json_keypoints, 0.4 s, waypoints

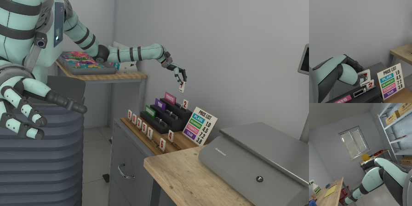R 172 -595 1139, 87 -43 -23, -40 -90 16, 81, tips 13 -10 103, 18 89 104, 3 90 105. L 629 262 961, 19 -57 -80, -95 -33 0, 2, tips 13 -33 104, 18 -47 105, 3 -48 105. Base. Camera 216 -908 1276, 22 92 -34, 97 -19 11
{"right": {"points": [67.0, -544.2, 1166.5, 192.0, -550.0, 1131.1, 151.8, -640.9, 1146.9], "thumb": [12.6, -10.3, 103.3], "index": [17.8, 89.0, 104.3], "middle": [3.4, 89.6, 105.3]}, "left": {"points": [605.5, 330.5, 1056.4, 618.5, 258.5, 960.6, 639.3, 265.7, 960.5], "thumb": [13.1, -32.7, 103.7], "index": [18.0, -46.9, 104.7], "middle": [2.9, -47.9, 105.0]}, "base": [0.0, 0.0, 0.000]}

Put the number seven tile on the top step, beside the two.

{"right": {"points": [67.2, -544.2, 1166.5, 192.2, -550.1, 1131.0, 152.0, -640.9, 1146.9]}, "left": {"points": [613.1, 360.5, 992.8, 627.5, 289.4, 896.8, 646.4, 296.0, 896.8], "thumb": [14.0, -41.5, 100.3], "index": [17.5, -41.2, 102.1], "middle": [3.3, -45.8, 104.0]}, "base": [-0.1, 0.2, 0.000]}
